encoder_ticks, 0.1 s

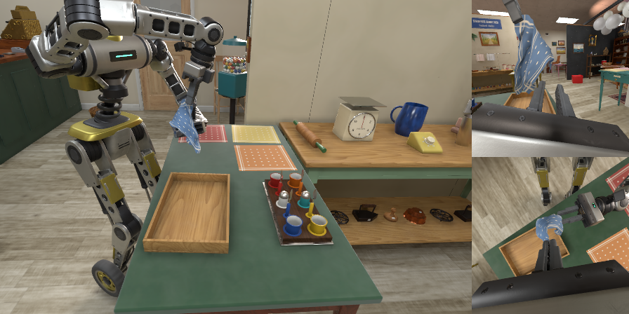R joints 116 12 -111 74 -49 97 -136, 431 -49 322, -31 -6 -95, -20 98 0, 2. L joints 5 33 -41 107 138 -33 -123, 359 -16 179, 26 -95 17, -91 -30 -28, 22. Torso joints 428. Base. Camera 909 -700 543, -38 80 -46, 89 45 4
3363,2182,788,2889,1492,3148,506,2,2110,2418,1586,3269,3613,1669,645,22,428,0,0,2048

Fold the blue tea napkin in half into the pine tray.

3363,2182,788,2889,1492,3148,505,0,2110,2418,1586,3269,3613,1669,645,22,428,0,0,2048
